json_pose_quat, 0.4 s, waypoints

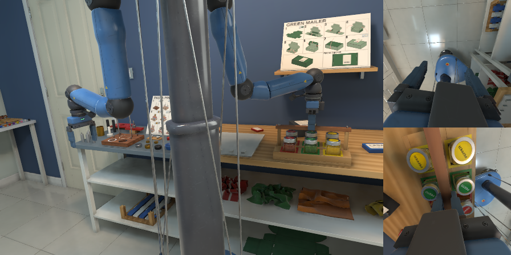R -16 -602 940, 0 0 -100, -71 71 0, 21. L 345 376 945, 0 0 -100, 52 -86 0, 94. Base. Camera -925 283 1284, 91 -31 -26, -34 -94 -7
{"right": {"position": [-0.016, -0.602, 0.940], "rotation": [0.001, -0.384, 0.923, 0.000], "gripper": 0.021}, "left": {"position": [0.345, 0.376, 0.945], "rotation": [0.001, 0.964, 0.267, 0.000], "gripper": 0.094}, "base": [0.000, 0.000, 0.000]}

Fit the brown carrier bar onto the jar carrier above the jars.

{"right": {"position": [-0.016, -0.602, 0.938], "rotation": [0.002, -0.384, 0.923, -0.003], "gripper": 0.032}, "left": {"position": [0.345, 0.375, 0.945]}}
